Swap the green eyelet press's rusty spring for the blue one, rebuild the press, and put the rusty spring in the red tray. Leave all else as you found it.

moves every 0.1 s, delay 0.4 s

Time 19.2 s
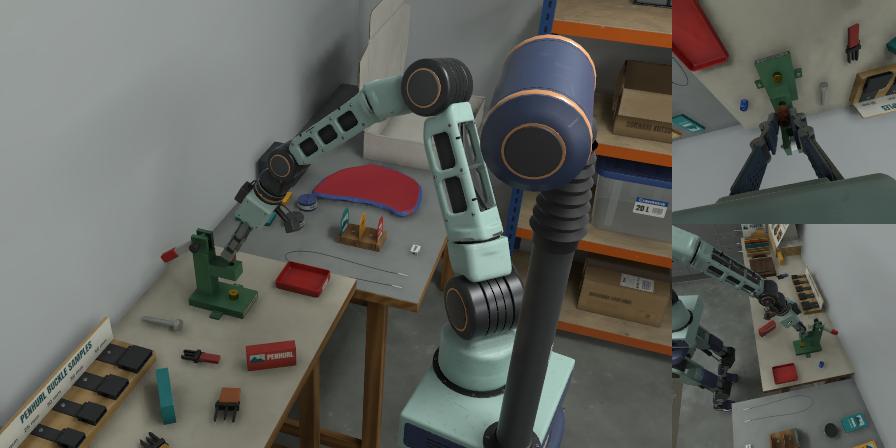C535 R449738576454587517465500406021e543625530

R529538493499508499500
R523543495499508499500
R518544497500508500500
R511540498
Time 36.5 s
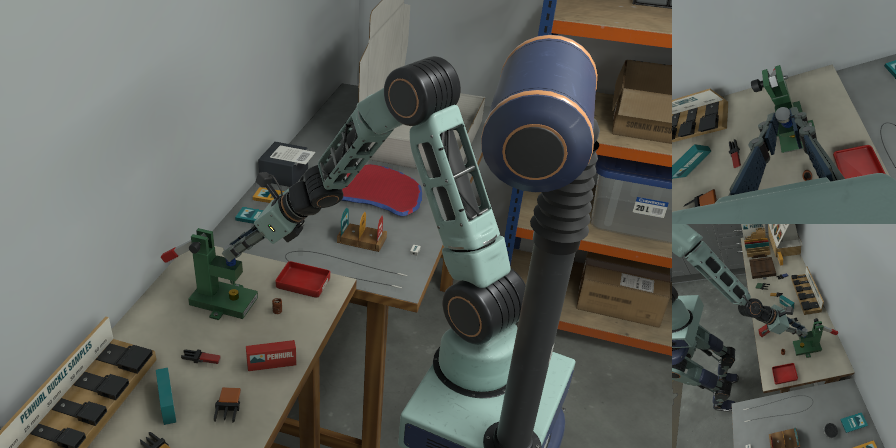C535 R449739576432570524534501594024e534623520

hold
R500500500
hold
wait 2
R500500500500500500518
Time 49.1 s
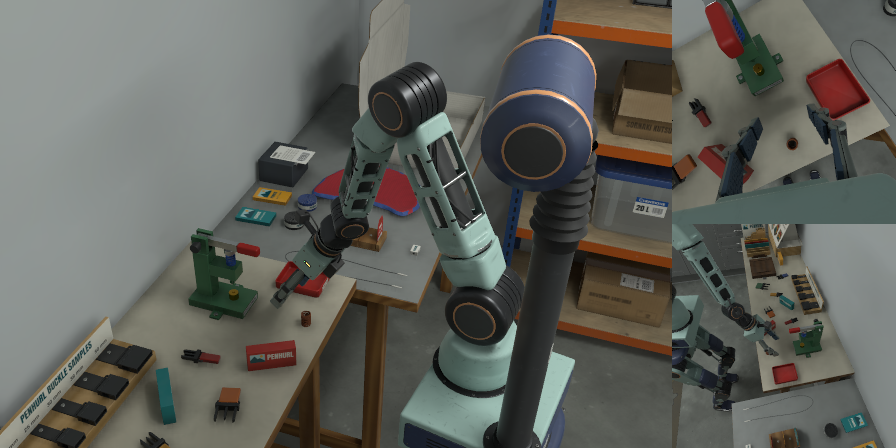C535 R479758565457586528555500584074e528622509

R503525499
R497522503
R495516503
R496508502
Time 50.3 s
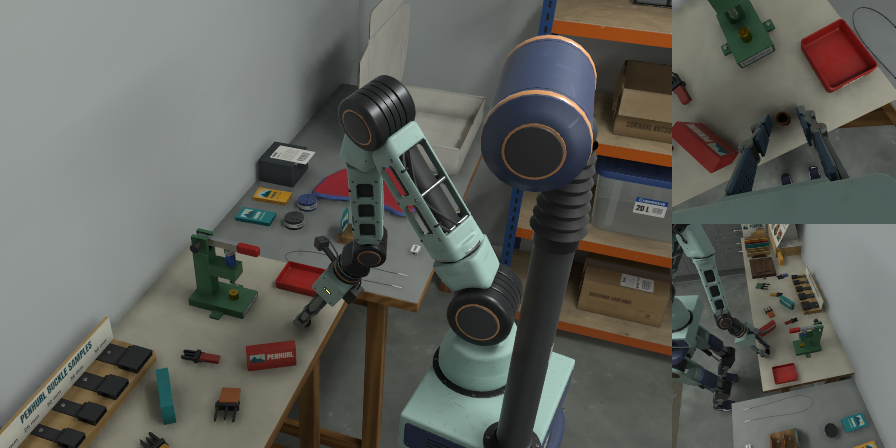C535 R488771560457586528555500584046e517628511

R500498500
R500491501
R500482503500501500500
R499475513500504500500
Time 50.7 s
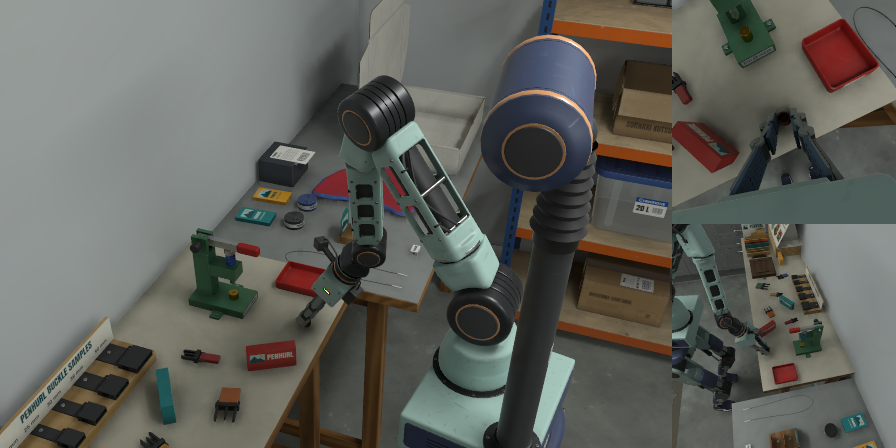C535 R488771559457586528555500584021e517628511

R497472525500508500500
R495475538500511500500
R495479547500514500500
R494486551500515500500
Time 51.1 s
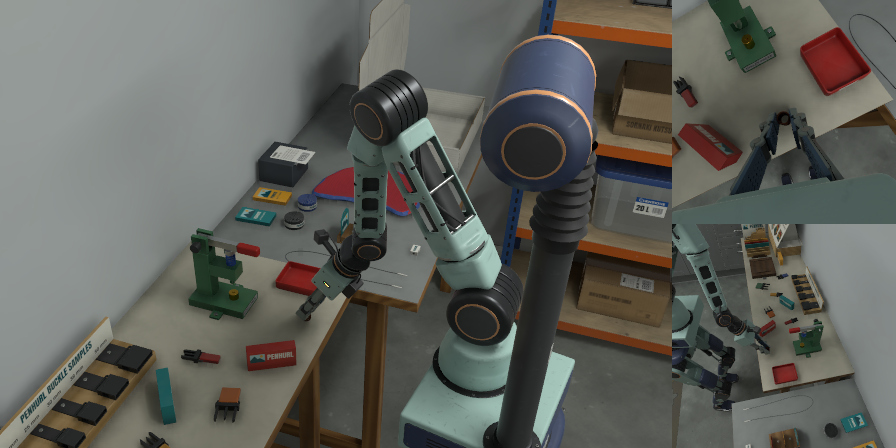C535 R488764562457586529557500582021e524623508

R495494550501514500500
R495506542501512500500
R496516532500509500500
R498519517500505500500
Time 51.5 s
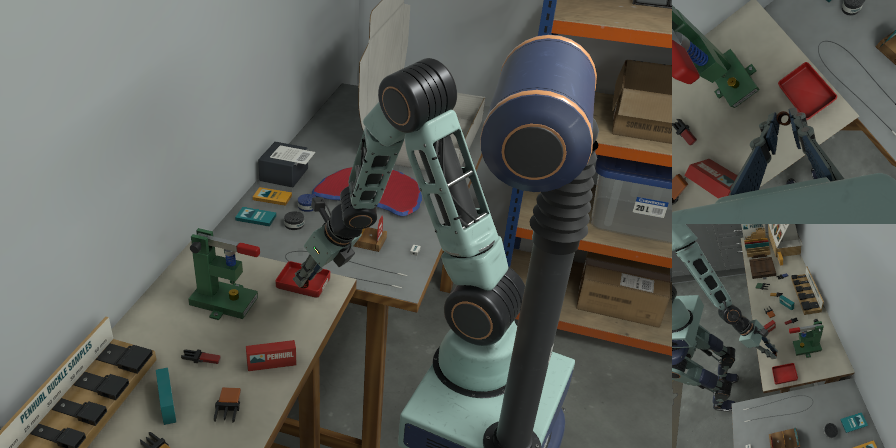C535 R486755578463586535570500572021e532620511

R499517506
R500509500
R500503499501500500500
hold
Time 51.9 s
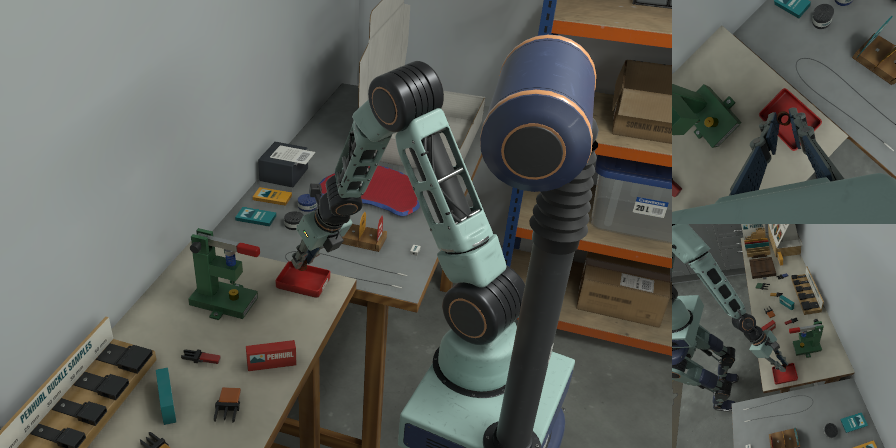C535 R485759594470586541580500560021e528625521

hold
R500508500
R501515500
R500517500
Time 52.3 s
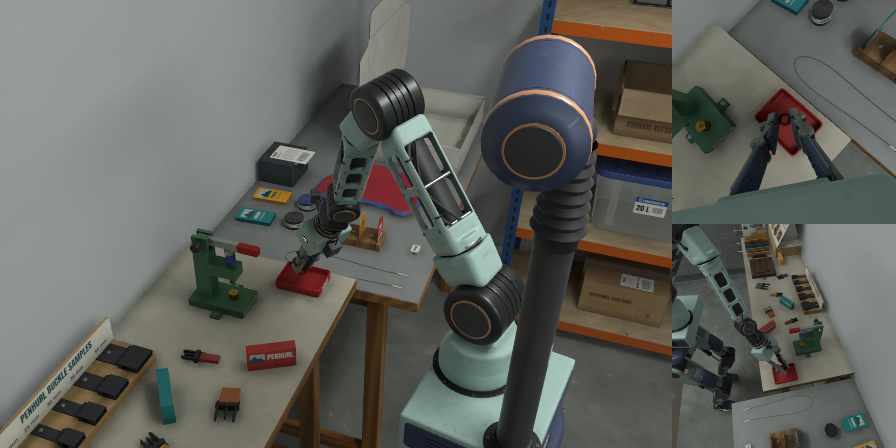C535 R484763594469586542581500559021e521629520

R500514500
R500508500
R500503500
hold
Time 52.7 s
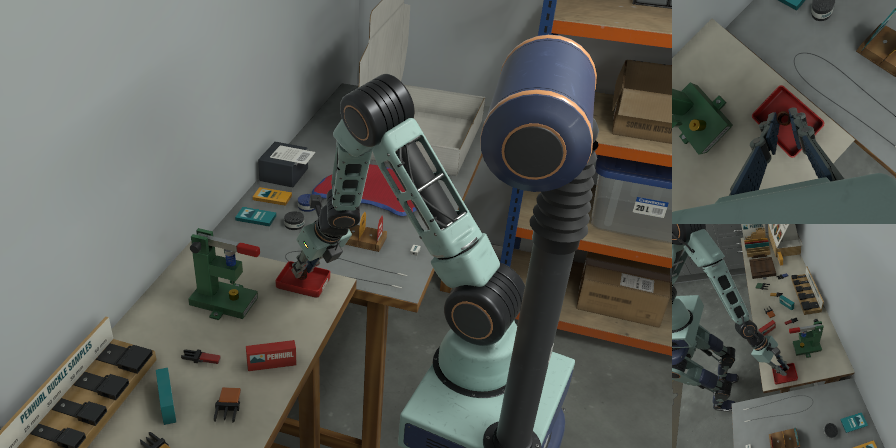C535 R485767594470586542581500559021e517631521

hold
R500501500500500500519
hold
hold
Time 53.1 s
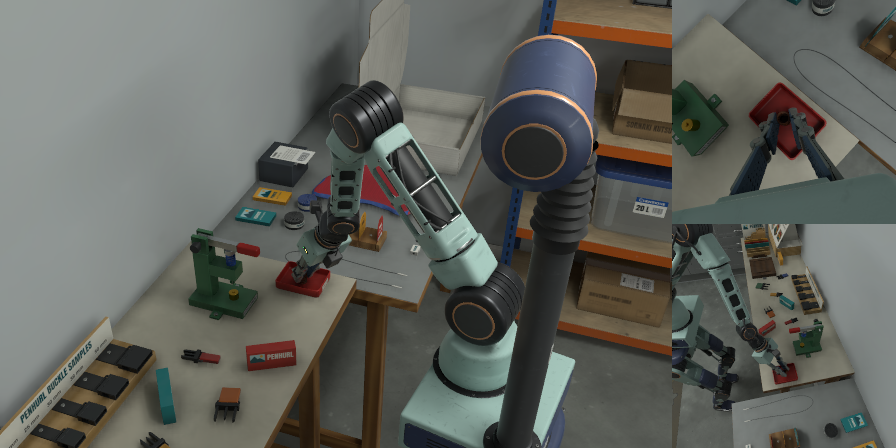C535 R484770594469585542581500559021e513635521

hold
hold
hold
R500495500
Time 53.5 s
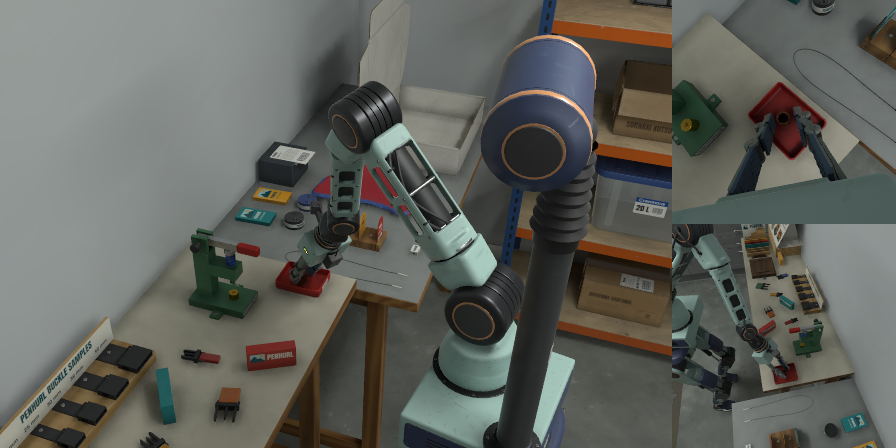C535 R485770594469585542581500559040e513635521

R500487500
R501477498
R502467496499500500500
R503465496
R504471497
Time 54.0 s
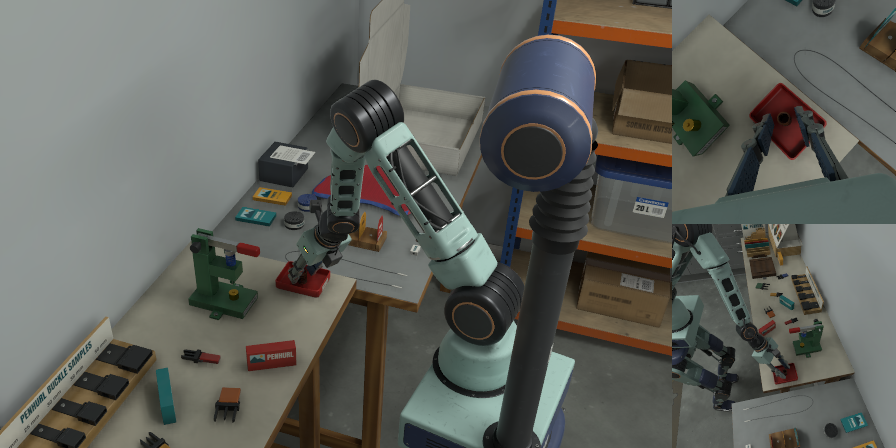C535 R484768594469585542581500559040e514634520

R503477496e546487508
R503479496e543491508
R504478495e537492502
R504474493500500501500e535491495
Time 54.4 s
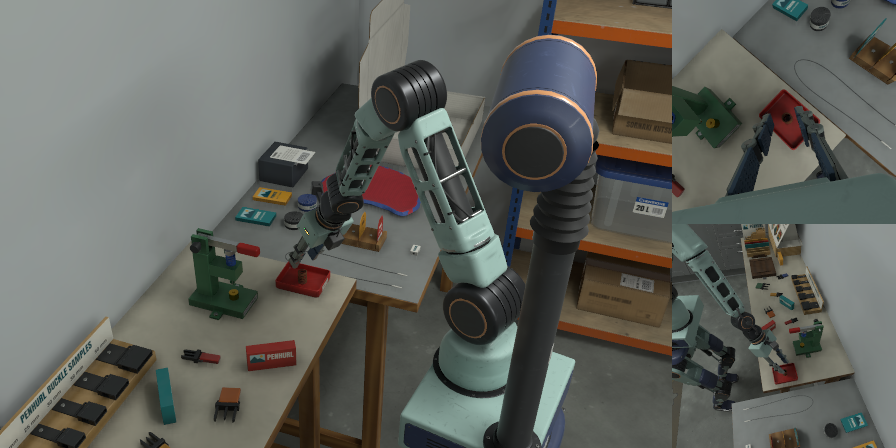C535 R486755593469586542581500559040e529625520

R504469492e534490488
R504472493e527493487
R503481495
R501491498
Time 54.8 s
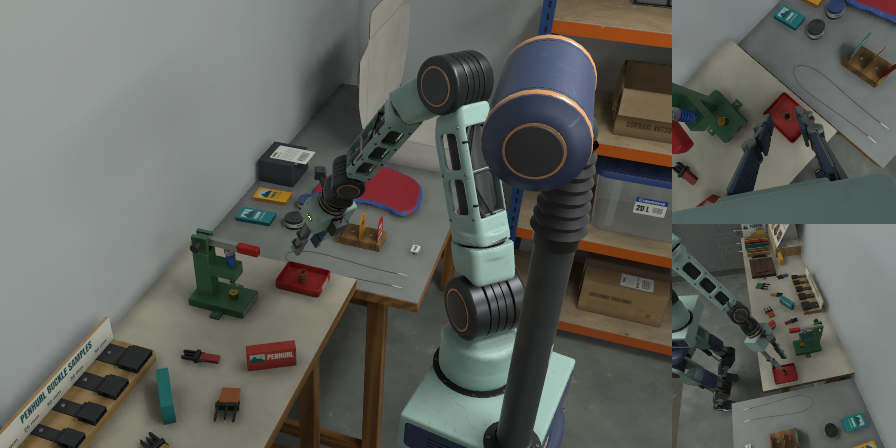C535 R487745591470586541581500559040e547620521

hold
R499500500
hold
hold
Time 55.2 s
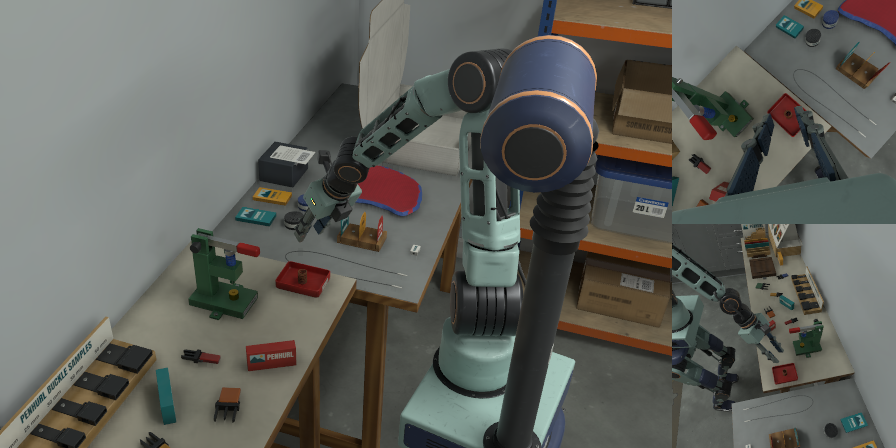C535 R489735588470586542581500559040e558616516

hold
hold
hold
hold
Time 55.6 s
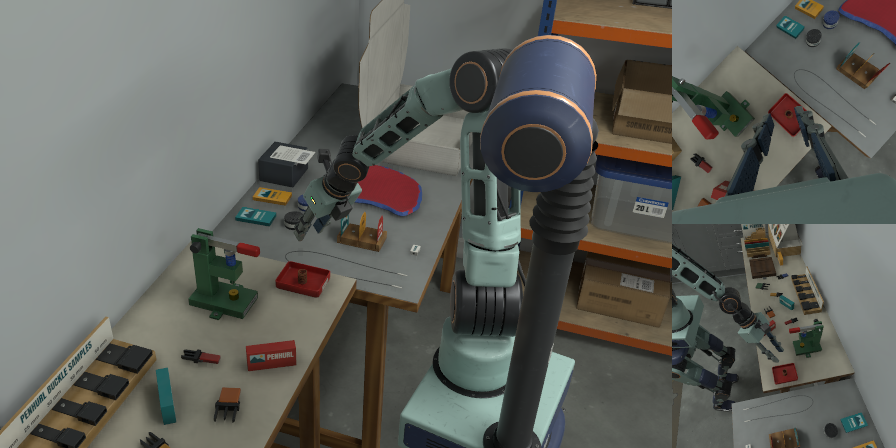C535 R489735588469586541581500559040e559616516

hold
hold
hold
hold
